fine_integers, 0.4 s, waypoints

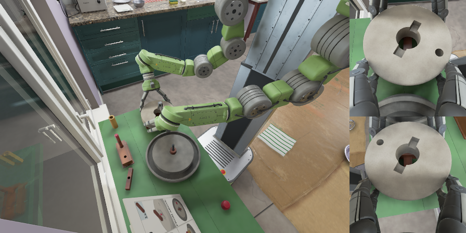R 424 -305 37, 20 53 -82, 94 -35 0, 126, tips 16 -80 144, 18 83 142, -18 74 147, -18 -76 146. L 470 -186 35, -20 -53 -82, -94 35 1, 126, tips 15 81 143, 18 -84 142, -18 -74 147, -18 74 147. Base. Camera 749 223 672, -43 -48 -76, -76 65 1
42436,-30538,3746,-22324,-15402,-6908,12610,1574,-7981,14408,1842,8299,14237,-1842,7367,14673,-1842,-7606,14575,47017,-18552,3517,14859,-21417,4539,12610,1524,8105,14337,1842,-8367,14194,-1842,-7392,14695,-1842,7376,14680,0,0,0

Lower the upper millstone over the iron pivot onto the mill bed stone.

42808,-29752,4752,-22302,-15313,-7037,12610,2102,-6549,14958,1842,6103,15101,-1842,7362,14674,-1842,-7202,14792,46855,-19438,4891,14823,-21406,4658,12610,2048,6321,15028,1842,-6086,15134,-1842,-7388,14648,-1842,7401,14611,5,21,2
